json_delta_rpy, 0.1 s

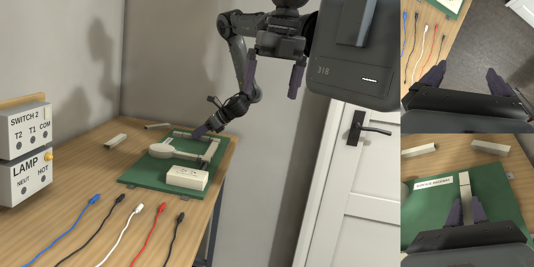R 113 -614 25, 54 -51 -67, -69 -72 0, 25. L 319 -21 334, 1 -3 -100, -91 42 -2, 94. Base. Camera 863 539 451, -53 -79 -29, -85 52 12

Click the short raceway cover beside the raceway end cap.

{"right": {"grip": 0.18}}
